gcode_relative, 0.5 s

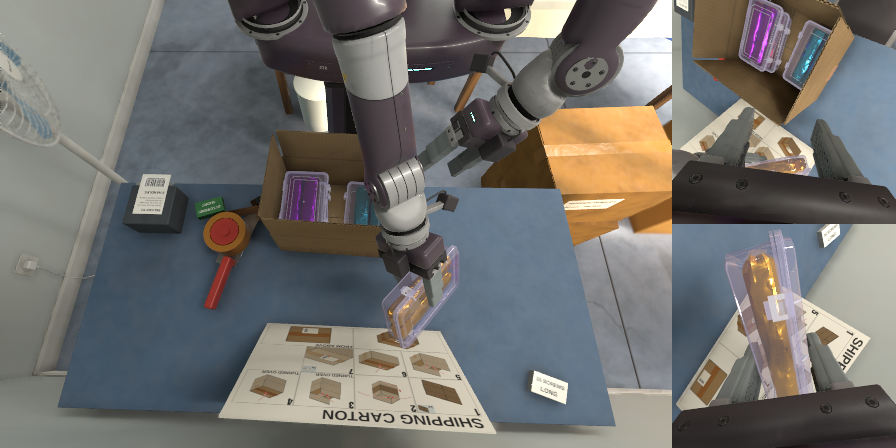R 500 75 268, 51 30 -81, 48 68 55, 51. L 301 105 345, 11 -48 -87, -16 86 -49, 65. Base. Camera 588 -55 825, -34 -3 -94, -3 100 -2

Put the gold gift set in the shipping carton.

T1 G91 G1 X5.3 Y2.0 Z-2.3 A-0.1 B0.2 C0.0 S45.2
T2 G91 G1 X5.5 Y2.3 Z-1.6 A-0.1 B0.2 C0.0 S65.2
M100 (base) -0.6 -0.1 -0.1
